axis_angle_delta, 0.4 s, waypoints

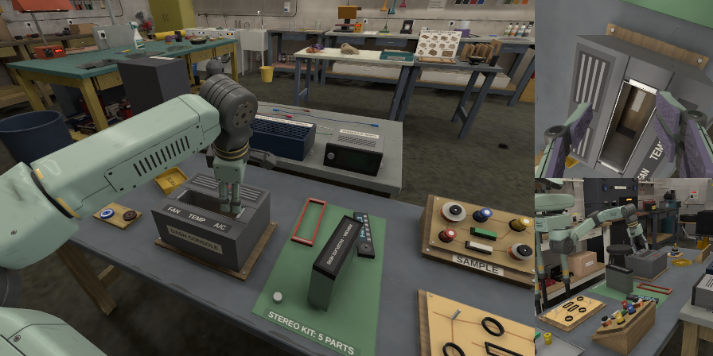R 647 246 183, 27 16 -95, -93 -19 -30, 67. Base. Camera 239 28 545, 78 26 -58, 32 -95 0

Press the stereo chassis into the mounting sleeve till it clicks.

position: -0.6 -8.9 0.3; rotation: -0.26 -0.60 0.75 27.7
base: 0.0 0.0 0.0
